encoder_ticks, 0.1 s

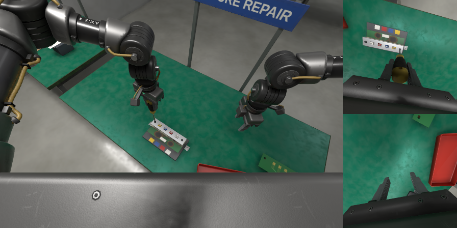R joints 90 46 -111 126 -72 -12 77, 399 -298 963, 0 0 -100, -100 0 0, 55. L joints 97 11 -109 107 -71 1 149, 460 85 1008, 0 0 -100, 59 81 0, 33. Torso joints 847. Base. Head 0 60. Camera 116 0 1526, 50 0 -87, 0 -100 0
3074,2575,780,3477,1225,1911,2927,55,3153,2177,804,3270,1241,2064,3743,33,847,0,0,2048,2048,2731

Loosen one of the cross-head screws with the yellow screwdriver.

3074,2575,780,3476,1225,1912,2926,55,3151,2176,804,3267,1241,2064,3741,0,847,0,0,2048,2048,2731
